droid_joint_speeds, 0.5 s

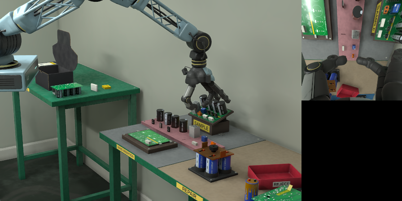R joints 27 57 34 78 -33 52 -16, 868 -94 160, 5 4 -100, 87 48 6, 24, tips 0 -25 157, 30 122 159, 0 23 160, -30 124 157. Torso joints 592. Base. Camera 537 -2034 748, 6 96 -27, 100 -7 0

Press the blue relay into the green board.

[-0.10, 0.27, -0.08, -0.18, -0.09, -0.12, 0.03, 0.84, 0.000, 0.000, 0.000, 0.000, 0.000, 0.000, 0.000, 0.000, 0.000, 0.000, 0.000, 0.000, 0.000, 0.000, 0.000, 0.000]
